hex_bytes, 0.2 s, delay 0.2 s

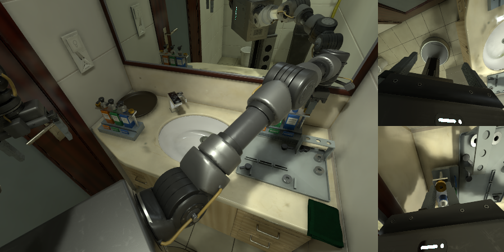R 463 530 588, 0 100 0, -31 0 -95, 25. L -425 347 305, 0 100 0, 84 0 55, 110. Base. Camera 690, -6 71 70, 100 9 0

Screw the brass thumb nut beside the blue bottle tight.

8008008008008008009BA800800800800800800000800800800
